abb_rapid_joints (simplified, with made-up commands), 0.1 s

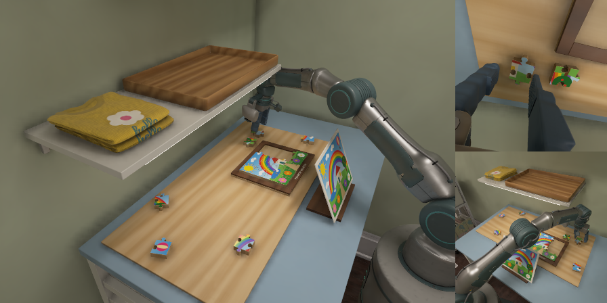R joints 12 56 45 5 67 -22, 803 -144 54, 20 3 -98, -16 99 0, 57. Torso joints 18. Base. Camera 45 783 694, 60 -59 -54, -71 -70 -1
MoveAbsJ [11.9,56.2,45.5,4.6,67.2,-22.2], v10, fine, tool0;
g_MoveTo 56.8;
Set_torso [17.9];
Set_base [0.0,0.0,0.0];

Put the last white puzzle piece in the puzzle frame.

MoveAbsJ [11.9,56.3,45.3,4.6,67.3,-22.1], v10, fine, tool0;
Set_base [-0.1,-0.1,0.0];
